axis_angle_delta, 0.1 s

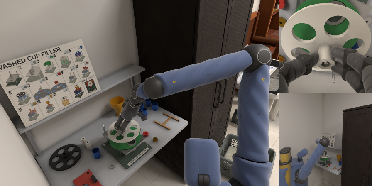R 507 184 175, 31 34 -89, -70 71 3, 19, tips 0 -22 176, 15 19 178, -15 21 178. Base. Camera -241 216 838, 83 -15 -54, -24 -97 -10

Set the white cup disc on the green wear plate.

position: 0.1 0.0 -0.5; rotation: 0.99 -0.12 0.03 0.1; gripper: 0.5; thumb: 0.0 1.9 -0.8; index: 0.0 -1.5 -0.6; middle: 0.0 -1.8 -0.7
base: 0.0 0.0 0.0
